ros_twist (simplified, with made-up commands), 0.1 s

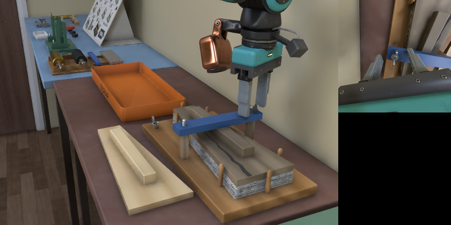R 748 202 105, -1 0 -100, -85 -52 1, 56. Camera 389 -408 389, 27 88 -40, 96 -29 0

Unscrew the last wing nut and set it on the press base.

twist: {linear: {x: -0.003, y: 0.006, z: 0.006}, angular: {x: 0.00, y: 0.00, z: 0.00}}
gripper: {position: 0.016}
